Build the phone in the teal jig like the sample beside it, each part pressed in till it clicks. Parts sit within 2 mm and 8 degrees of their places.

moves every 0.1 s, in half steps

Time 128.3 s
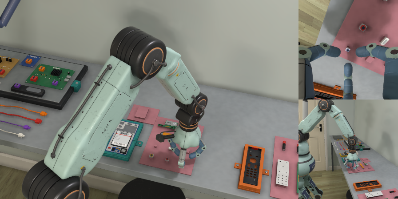C539 R541774511500600499526501597033t500475632i521512632m479512633e501644472

R500518500
R500522500i496498500m504498500
R500518500t500503500i496498500m504497500
R500512500t500499500i499500500m501499500
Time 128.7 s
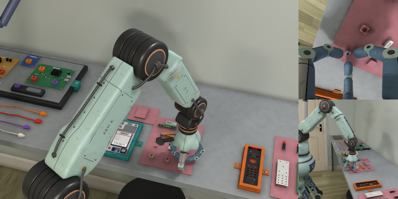C539 R541778511500600499526501597023t500481632i517510632m483510633e503646473

R498508500t500501499i496498498m504498498
R500504500t500499500i499499500m501499500
Rt500502499i496498498m504498498
Rt500500501i500500501m501500500
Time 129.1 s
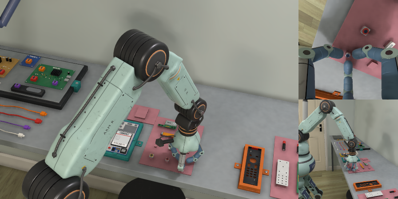C539 R541779511500600499526501597018t500482632i514508631m486508632e503647473

Rt500503499i497498499m503498498
Rt500500501i500500501m500500501
Rt500504500i497498501m503498501
Rt500504501i497498502
Rt500505501i496498501m504498501
Rt500505500i496498500m504498500
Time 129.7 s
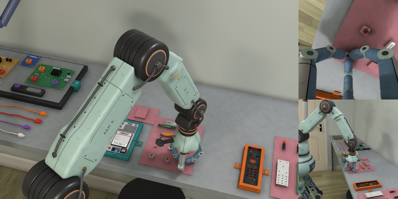C539 R541779511500600499526501597009t500487633i511506633m489506633e503647473

Rt500505500i495497500m504498500
Rt500505500i495497500m505497500
Rt500500499i499499499m501499499
Rt500502497i496498495m504498496
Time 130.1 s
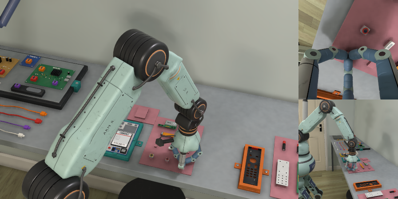C539 R541778511500600499526501597004t500490634i509505635m491505634e503646473

Rt500504496i493496493m507496494
R500500500
R498492500t500504498i494497496m505497496
R495482505
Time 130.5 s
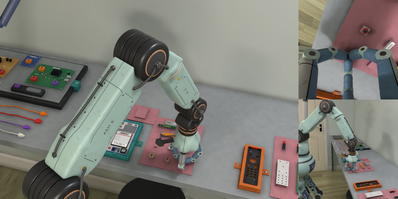C539 R541778511500600499526501597005t500489633i509505633m491505633e503646473

R483472516
R472468531
R456470549
R440474563500500502500
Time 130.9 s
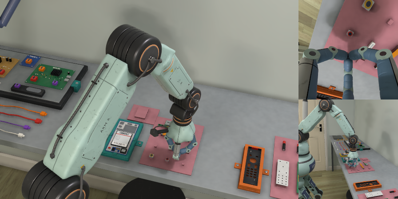C539 R535772518500600499526501597005t500489633i509505633m491505633e497643474

R436482570
R434488572
R434496572
R434498572
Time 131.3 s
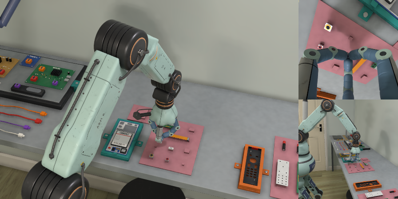C539 R521769533500600499526501596005t500489633i509505633m491505633e490644480

R434502572
R434506570
R442510562
R449514555
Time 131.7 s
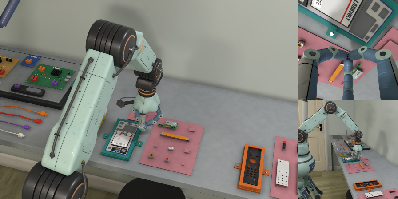C539 R507770548500600499526501597005t500489633i509505633m491505633e484648488

R461514544
R474516530
R485514516500498500500
R494510508
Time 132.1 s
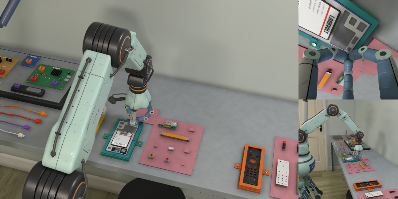C539 R501773555500600499526501597005t500489633i509505633m491505633e481652492

hold
hold
hold
R500508498502500500500
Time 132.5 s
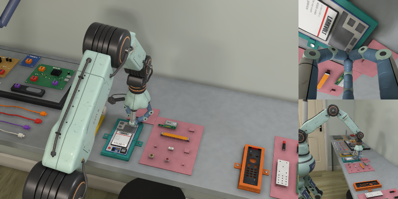C539 R500774555500600499526501597005t500489633i509505633m491505633e481653493

R500516498
R500516500
R500512502
R500508502
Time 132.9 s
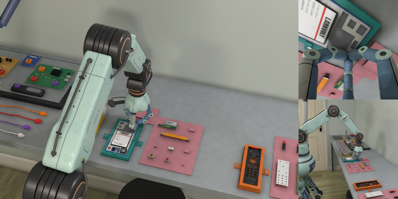C539 R500777555500600500526500597005t500489633i509505633m491505633e482654494

R500508500
R500508500
R500512500i493497495m506497496
R500514500i492496494m507496495
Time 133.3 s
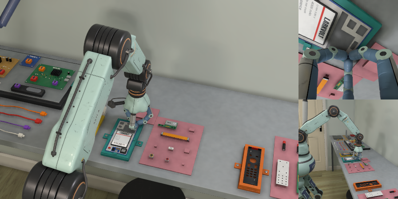C539 R500778555500600500526500597005t500489632i509505633m491505632e482655494

R500516500t500504498m508496495
R500516500t500505497
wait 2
R500508500t500503499i496498498m504498498
R500500498t500500501i499500500m501500500
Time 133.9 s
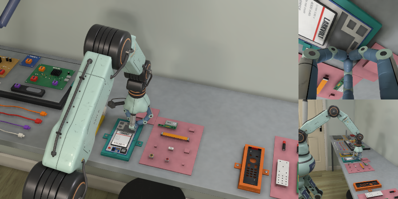C539 R500778555500600500526500597005t500489632i509505632m491505632e482655494

Rt500498500i502501500m498501500
R500498500t500495500i504502500m496502500
R502490500t500488501i511506500m490506500
R507480503t500486500i514508500m487508500
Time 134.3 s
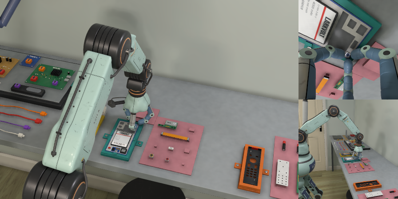C539 R500777555500600500525500597019t500481633i515508632m486508632e482654494

R519470504500492500500t500489500
R539466508500482500500i506504500
R567474514500474500500m497502501
R586484518500470500500
